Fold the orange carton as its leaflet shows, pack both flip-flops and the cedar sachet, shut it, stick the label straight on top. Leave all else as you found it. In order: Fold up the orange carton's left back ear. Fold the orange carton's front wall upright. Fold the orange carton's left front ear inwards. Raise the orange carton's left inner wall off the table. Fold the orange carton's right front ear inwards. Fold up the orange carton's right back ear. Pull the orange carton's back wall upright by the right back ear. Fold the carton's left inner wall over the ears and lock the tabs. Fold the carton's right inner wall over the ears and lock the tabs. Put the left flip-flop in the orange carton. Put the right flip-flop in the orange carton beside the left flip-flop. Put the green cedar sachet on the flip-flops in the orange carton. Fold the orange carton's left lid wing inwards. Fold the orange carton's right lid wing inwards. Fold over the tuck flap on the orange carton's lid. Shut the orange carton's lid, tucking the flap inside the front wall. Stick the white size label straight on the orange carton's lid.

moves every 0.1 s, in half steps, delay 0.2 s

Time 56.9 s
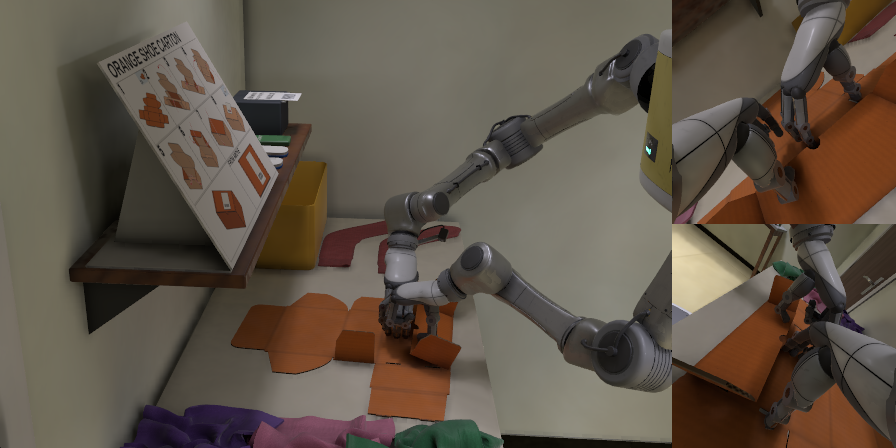C521 R539697629497600498484497401100t509492634i525608635m506609636r489609631e606620704 L536692605479598508591522466036t514485620i516412628m507453580r490456571e615655518

R503540499m502509501 L492532497
R501538498510500492500t501505502 L495518497t498508506
R500538500t501506502m501508501 L495500497
R500538500509500494500 L498486496
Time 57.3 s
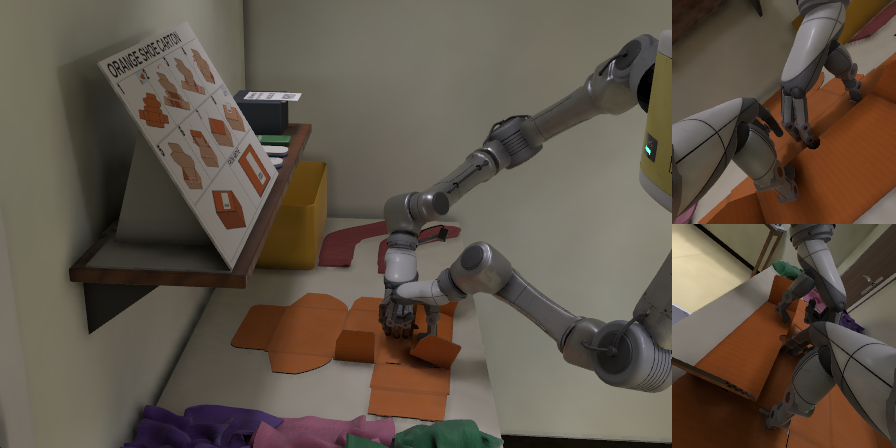C521 R539697629498600498484497401101t509492633i525608635m507610635r489609631e606620704 L536692605480598508591522466036t514485621i516412628m507453580r490456571e615655518

R500538500509500494500 L503472495504498505500t498508503e504500491
Rm498507501 L509460494t499505501
L514454490
Rt501506501m497506501 L519452486
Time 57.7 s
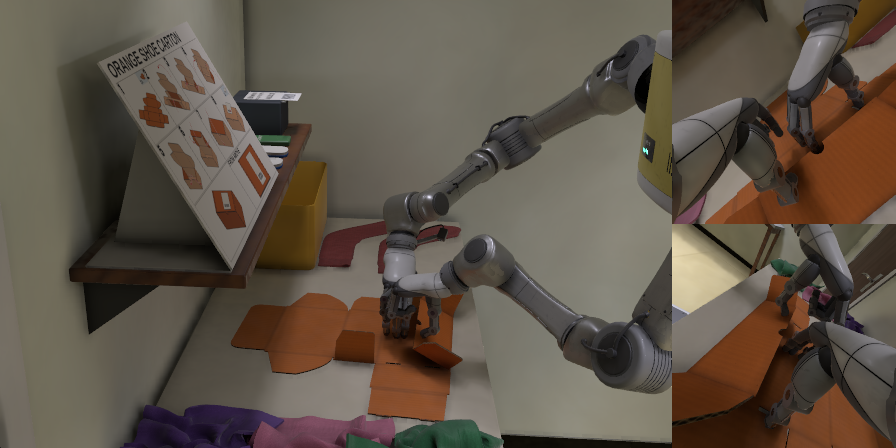C521 R538697629498600498482498402100t509493634i525608635m509610635r489609631e606621705 L537686605477597509591524467045t512493626i516412628m507453580r490456571e615656516

L531450472
Rm496506502 L544452460t500499500
Rm496505502 L560466447t500498500e537508453
Rm495505503 L571482442498498499500t501494501e550510447
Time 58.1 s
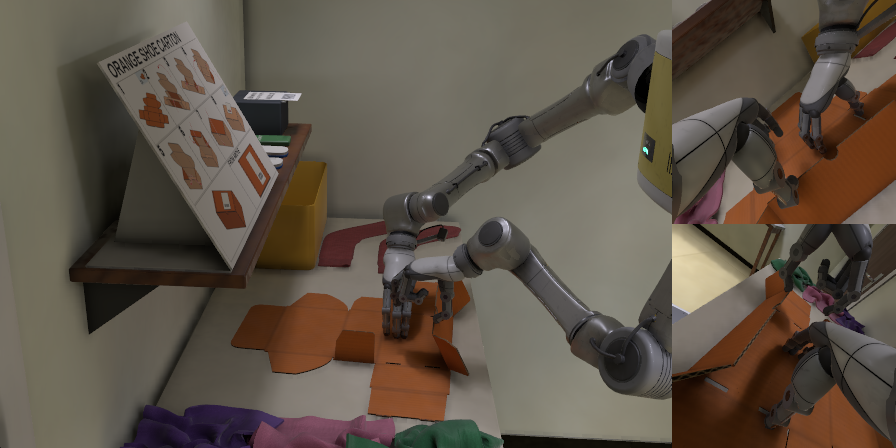C521 R538698629498600498483498402101t509492633i525608635m509610634r489609631e606620704 L542676601477597510591525468046t512494626i516412628m507453580r490456571e617656514

Rt501507502 L580500438t501493501e567510444
Rt501508502m494505502 L585510439499498497500e579508444
Rm494505502 L587516438499496497500e585504442
L586518440t500499500
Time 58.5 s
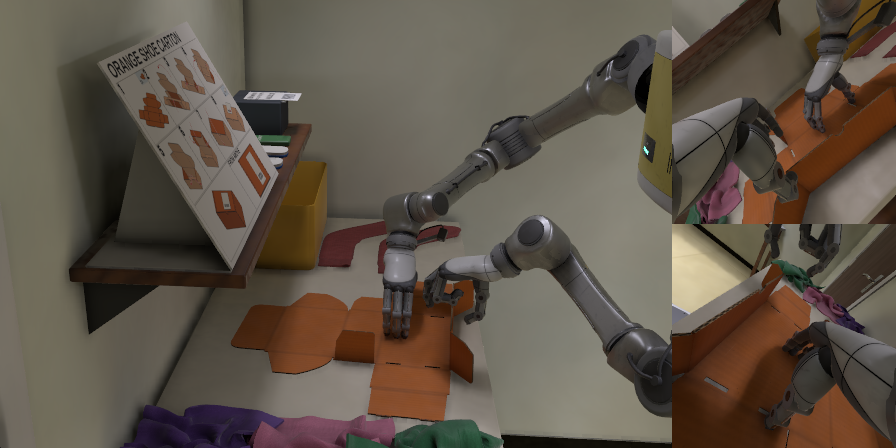C521 R538697629498600498483498401101t509492633i525608635m508610635r489609631e606621705 L558673589476597509591525468040t513488627i516412628m507453580r490456571e627658503

Rt501509502 L577516446498498496500
Rm494504502 L565514454498498496500
L536510471
hold
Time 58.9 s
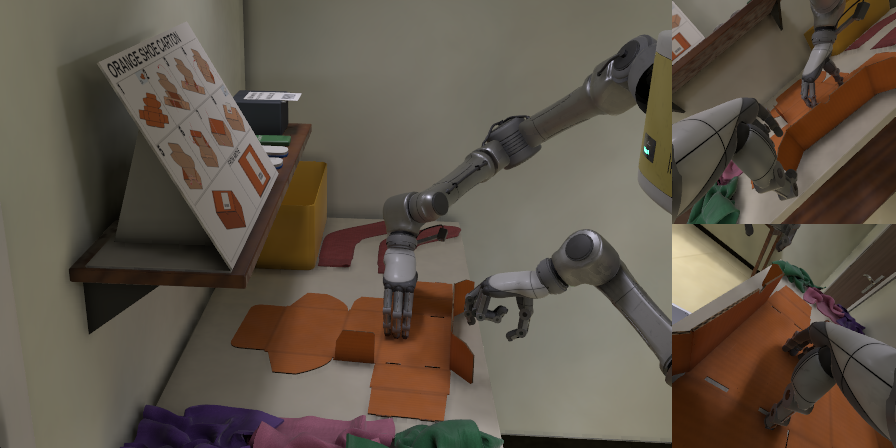C521 R538697629498600498484498401100t509492633i525608635m507610635r489609631e606620704 L576675576477597508592524470038t513487627i516412628m507453580r490456571e648657489

Rt501510502m494504502
hold
hold
Rm493503503
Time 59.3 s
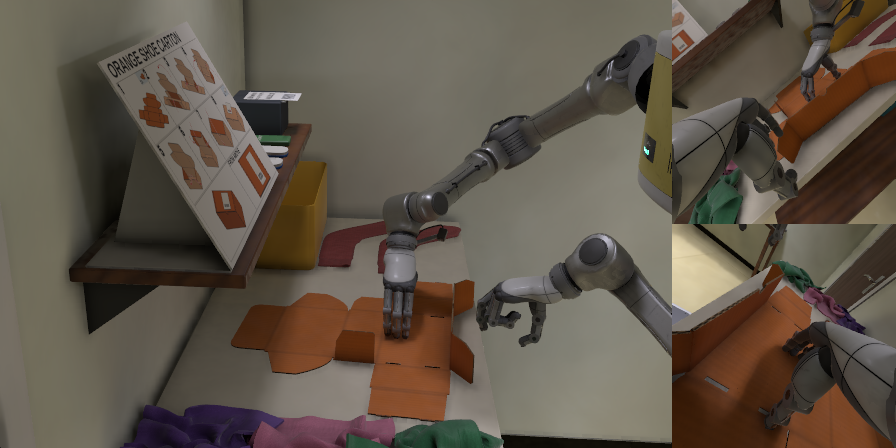C521 R538697629498600498484498401100t509492633i525608635m507610635r489609631e606620704 L578676575478597508593524470038t513486627i516412628m507453580r490456571e650657488

Rt502511502 L496504499
L493504500
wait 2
Rt502512502
hold
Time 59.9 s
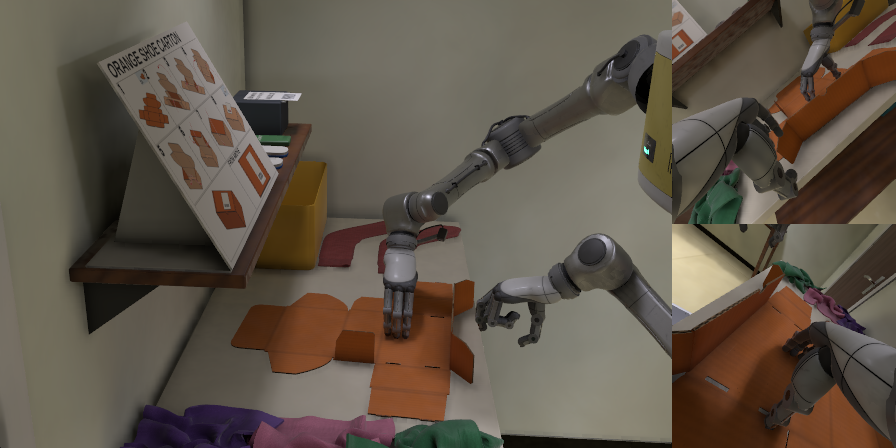C521 R538697629498600498485498401100t509492633i525608635m507610635r489609631e606620704 L578676575478597508593523470038t513486627i516412628m507453580r490456571e650657488

R500530500 Lt501497497i500504497
R500520500m493502503 Lt501495495i500505495
R501508498t502511502m494502502 L497502498i500505496
R504498498t501509502 Li500503498
R526492494t500503501 Lt500499499
R563488485t499493499m497500500 Lt500498500
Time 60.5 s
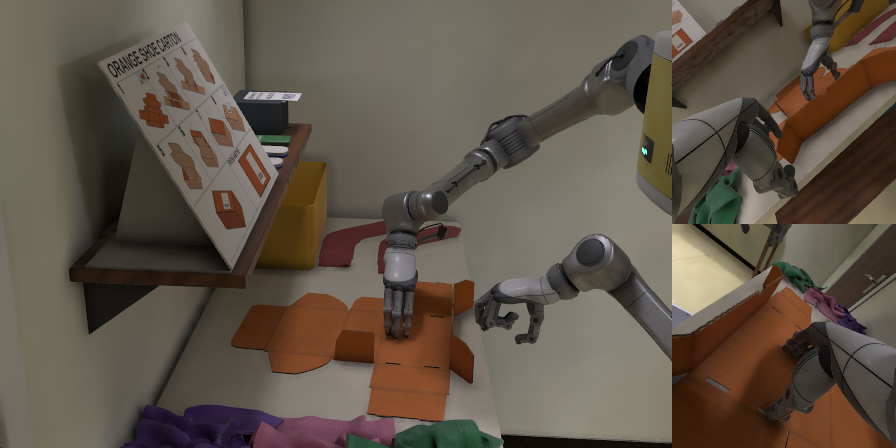C521 R539697629500600499484499401090t511503635i525608635m503611637r488609631e606620705 L577677575478597508593523470030t514482622i516418624m507453580r490456571e650657488

R591490477t499490498m500499499 Lt500498501
R596496473m503498498 Li501504499m500500499r500500499
R574508480m503498498 L502518494t500500499i500501500m499500500r499500500
R537522489 L497550483t500500499i500502500e507490476
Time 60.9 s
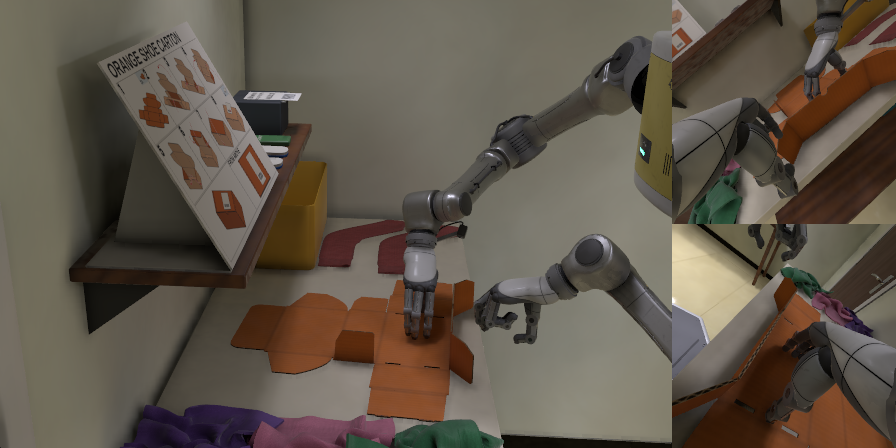C521 R554695625500600502483502401098t510495634i525608635m502610636r488609631e614621709 L577676575478597508593523470028t515480623i517420623m507453580r490456571e650657488

R509532494t500499500m503499500 L493572481t500499499i499498500r500500501e512488472
R501534498 L493578486t500499500i500499500e513492485
R503538502 L490570493502500501500m501500500e509498494
Rm501504502 L481552497
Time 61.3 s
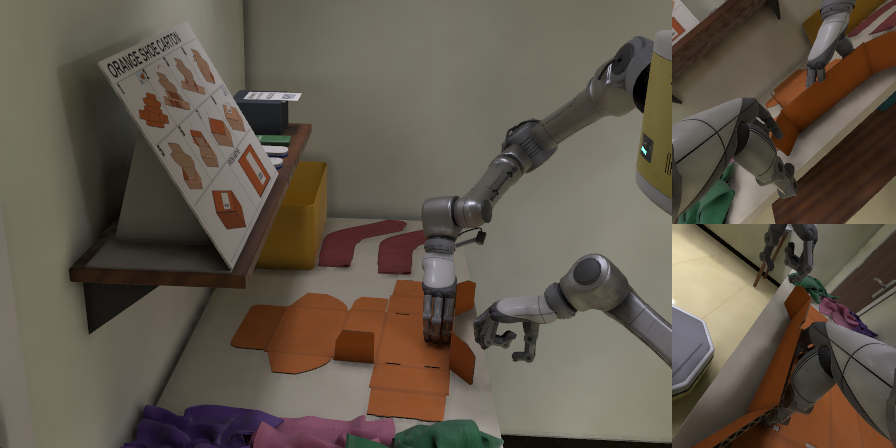C521 R558697623499600500483500401097t509494634i525608635m505606633r489609631e618623709 L577687572478597508593523470027t515480622i517420623m506453580r489457571e652656484

Ri499501501m501505503 L468530498502500504500
Rm502506503 L458508498503500507500
Rt500502500m502507503 L457498495503500507500
L460496495i500499500
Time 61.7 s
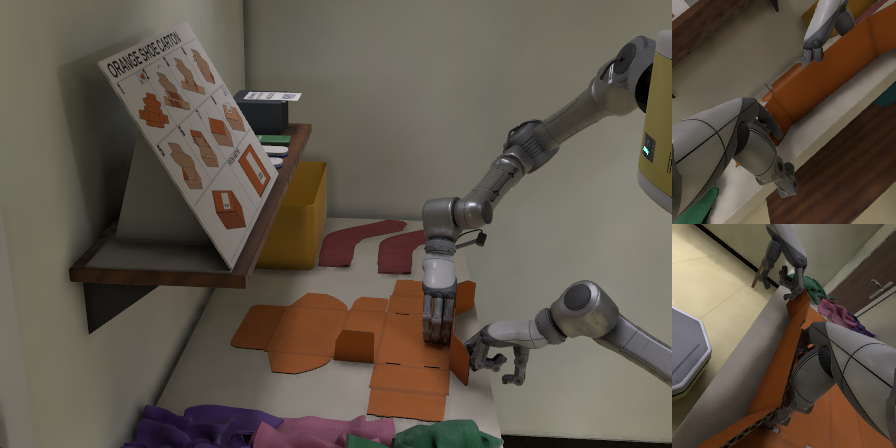C521 R558698623498600499483499401098t509492633i525608636m506605633r489609631e618624709 L571696571475597509592526471027t515479622i517420623m507453580r489456572e651655484

Rm502508503 L462498496
Rt500503501m502509504 L460498499e466500501
Ri499501499 L454500507e458500508
Rm501510503 L449500519e452502521
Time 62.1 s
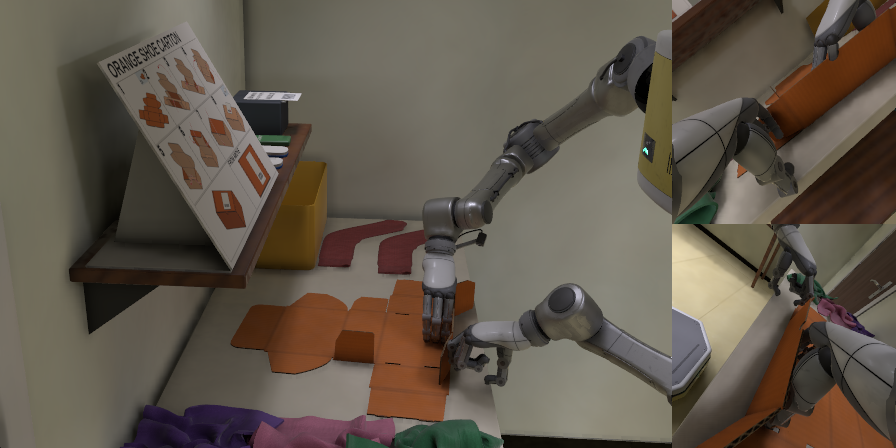C521 R558698623498600499483498402098t509492633i525608636m506605634r489609631e618624709 L564695571474596510592528471027t515479622i517420623m507453580r489456572e647655484

Rm501511503 L450498534498500496500
R507538504t500503501i501500500m501512502 L458498549498500492500
L471494553498500492500i499499500
Rm501513501 L486492549
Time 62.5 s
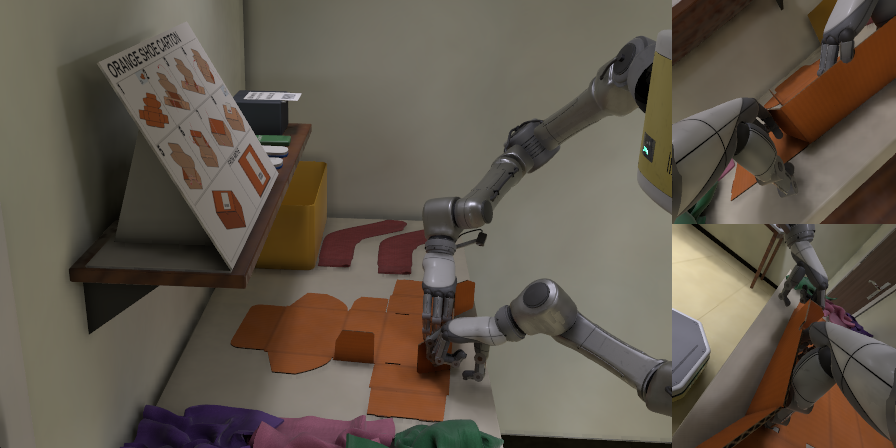C521 R558697623498600498482497402098t509493634i524609635m507605635r489609631e618624709 L554695576475596509592526471027t515479622i517420623m507453580r489456572e638656488

L500490539
Rm501513501 L507486529
Rt500502500m501513501 L506488516e491502510
Rm501514501 L503494507e491500503
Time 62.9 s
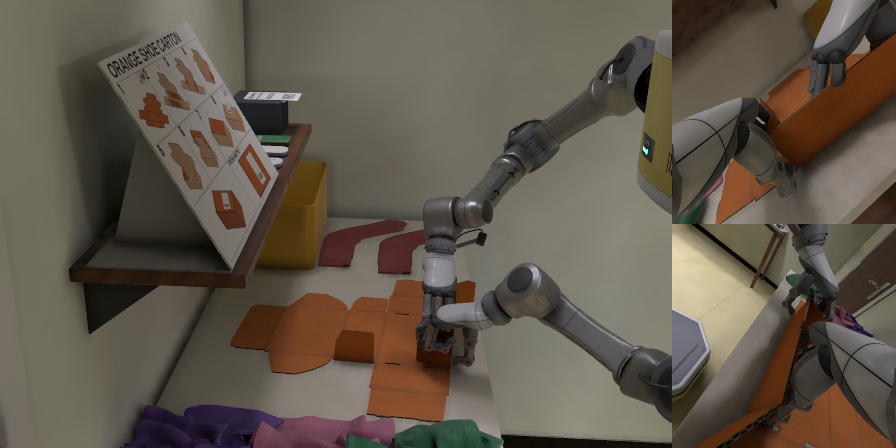C521 R558697623498600498482498402097t509494634i525609635m507606635r489609631e618624709 L552694585478597508593524471027t515479622i516419623m507453580r489456572e632658498

L501498503
Rt500502500
Rm501515501 Lm500500499
L500498507t500497500i500503500
L501498513t501496500i501505500
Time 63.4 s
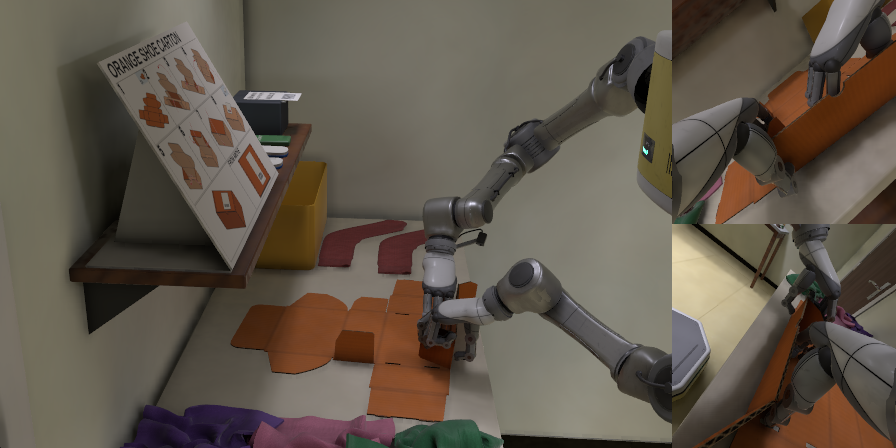C521 R558697623498600498482498402098t509494634i525609635m507606635r489609631e619624709 L553693586478597509593524471027t515479622i516419623m507453581r489456572e631658499

Rm500516500 L502498516t501496500
L502498518t500501500i501505500
Rm500517500 L503498521i501505500
Rm500518500 L503498524i500505500m501499500
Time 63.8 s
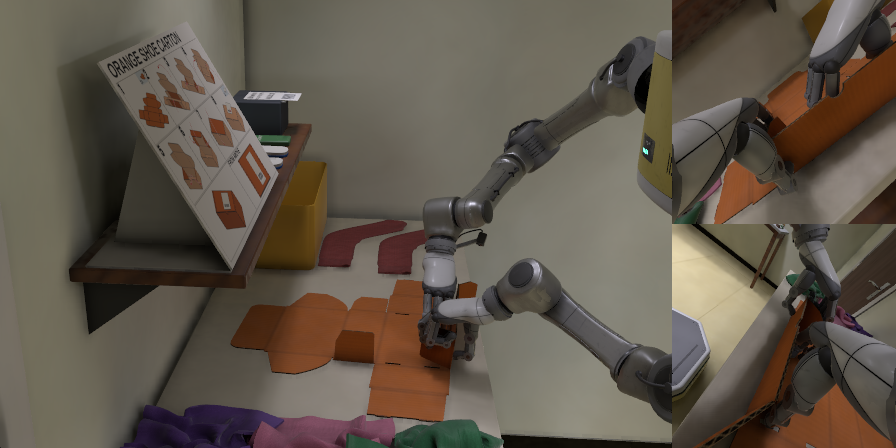C521 R558697623498600498482497402098t509493633i525609635m507606635r489609631e619624710 L553693587478597509593524471023t515477622i517423624m506454581r489456572e631658499

Rt501504501 L505498525i500505500
Rm500519500 L505498528i500505500
L505498528i500505500
Rt501507502m499518500 L504496527493498500500i500506500
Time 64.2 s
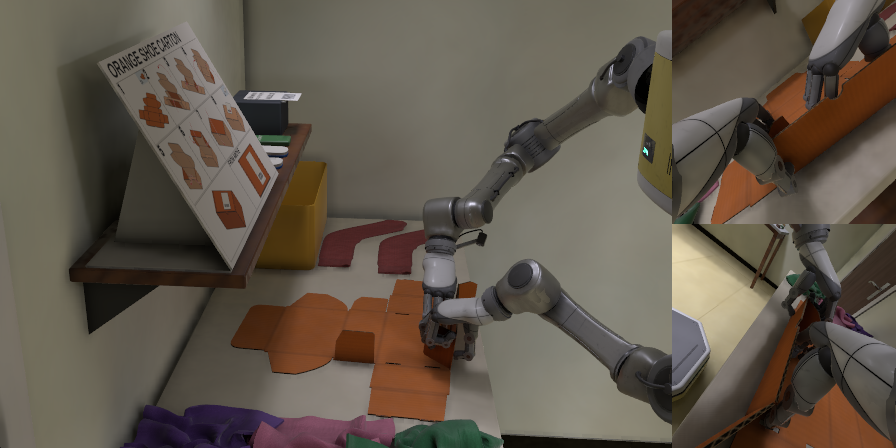C521 R558697623498600498483497402099t509492633i525609635m507605635r489609631e619623710 L553693588479597511593524471022t515479622i518427624m505454580r489456572e631658500

L504496527i500506499
Rt501508502 L504496527t500499500i501506499
Rt501510503m499509501 L504496527i501506499
Rt502512503m499505501 L503496528i500506499
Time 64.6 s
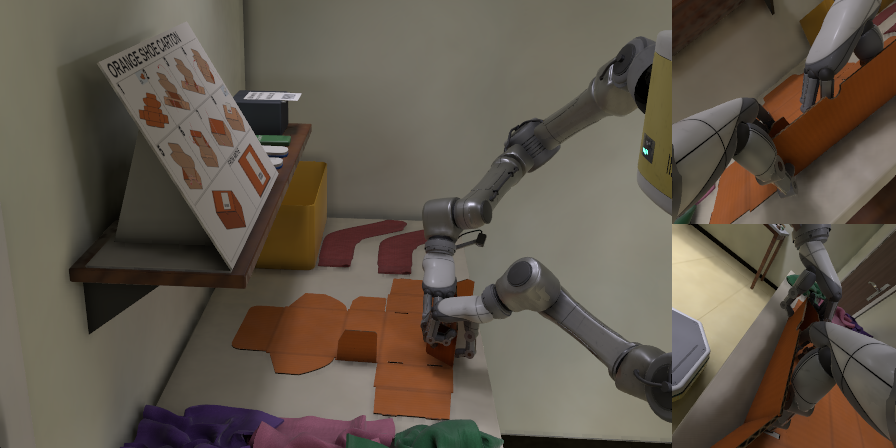C521 R558698623498600497483497401104t509489632i525608635m507614634r489609631e619623710 L554693590479597511593523470021t515480622i518431625m505455579r489456572e631658501

Rt502513503m499501501 L505496532i500506499
Rt502514503m499499501 L504496537t500498500i500506500
Rt502516504i499502500m499496502 L504496534t500498500
Rt503519504m499493502 Li500506499
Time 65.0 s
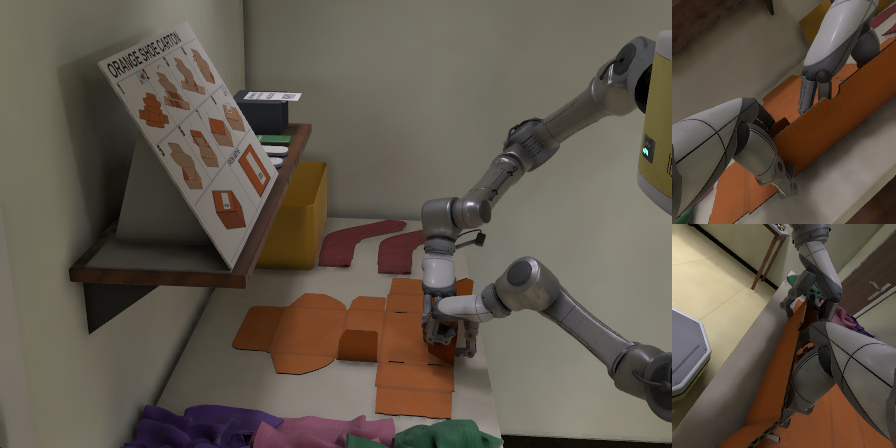C521 R558698623498600497483497401104t508487632i525608636m507621635r489609631e618623710 L554693591479597512592523470020t514481622i519434624m505456579r489456572e631659502

Rt503520505m500491503 Li500507499
Rt503521504m500488503 L502498516i500507499
Rt503522504i500501499m500486503 Li500504499
Rt503522504m500483503 Lt500492499i501507496m502497500r500500498
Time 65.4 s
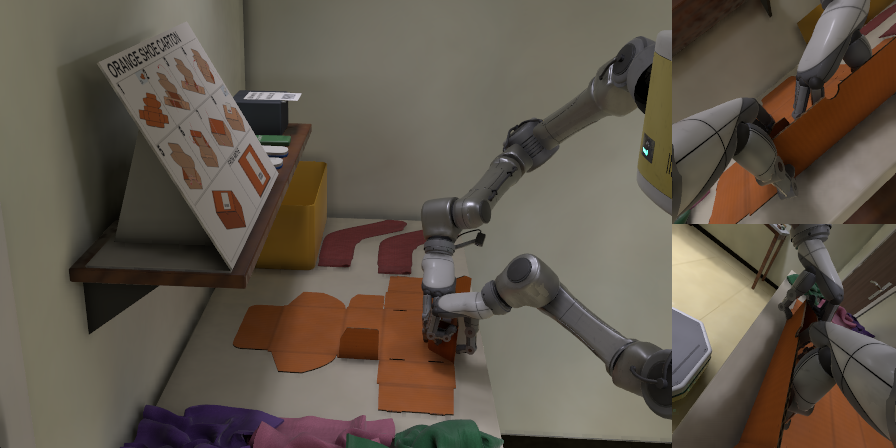C521 R558698623499600498483498401104t508487632i524609636m506621634r489609631e618623710 L554693594479597511593523470019t514482622i519438625m505456579r489456572e631659504

Rt503523504i501501499m501481503 Lt501487498i502511493m502499499r500500497
Rt503523503m501480502 Lt501483497i503514491m502500497r500500497
Rm501478502 Lt501483497i502511494m502500496r500500497
Rt503523503i501503499m501477502 Lt501482497m501500496r500500497
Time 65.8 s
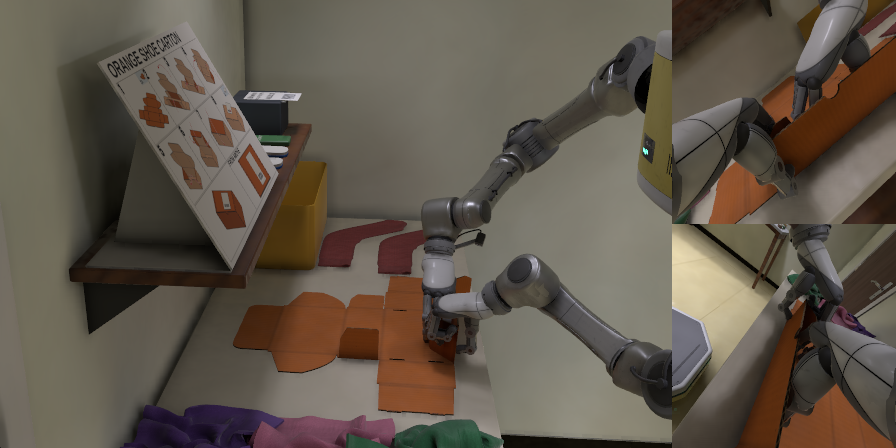C521 R558698623499600498483498401104t509490633i524608635m505619634r489609631e618623709 L554693594479597511593523470016t515481622i520443622m505456579r489456570e631659505

Rm500478502 Lt502482497m500500496r500500497
Ri501502500m500478503 Lt502482497r500500497
Rm500479503 Lt502482497m500500496r500499497
Rm500479503 Lt502482497r500499497
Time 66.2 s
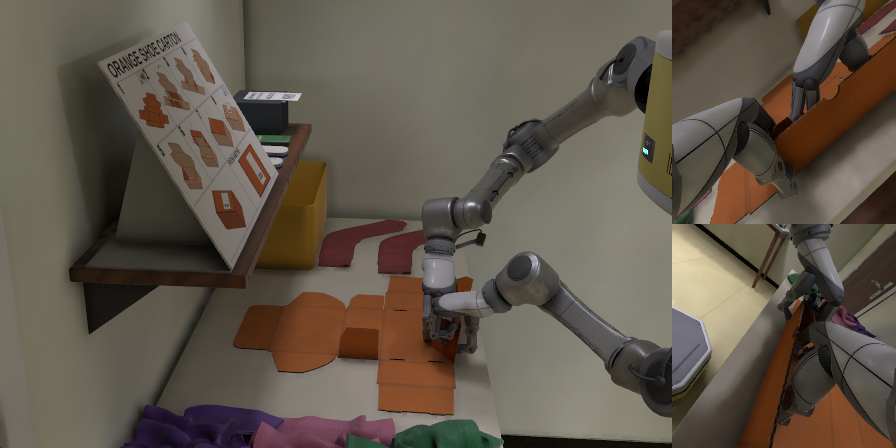C521 R558698623498600499483499401103t509492633i525609635m507613633r489609631e618624709 L555693594479597509593522470014t514481622i520447621m507455575r489456566e630659506

Rm500479503 Lt502482496m500500497r500499497
Rt503522504 Lt502482496m500499498
Rt503521504i500499501m500478503 Lt502482496r500499498
Lt502483496m500499499
